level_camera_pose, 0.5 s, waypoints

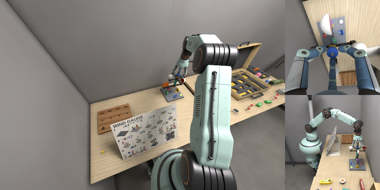R 302 516 635, 0 100 1, -38 1 -93, 37, tips 0 -27 147, 23 13 147, -23 13 147. Base. Camera 771, 0 78 62, 100 0 0
R575629409500600501462501407037t500500500i500500500m500500500 B500500500

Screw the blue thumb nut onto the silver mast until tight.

R576629409501600501425501434014t500505500i494496500m506496500
